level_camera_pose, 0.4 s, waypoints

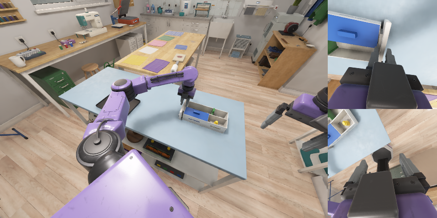R 368 298 164, 0 100 0, 71 0 -70, 94. L 135 508 504, 0 100 0, -91 0 41, 23. Base. Head 45 48. Camera 597, 0 75 67, 100 0 0
R592574291500600500571500430094 L534627376500600500409500541023 B500500500 E500500

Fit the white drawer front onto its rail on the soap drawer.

L534608376500600500409500541047
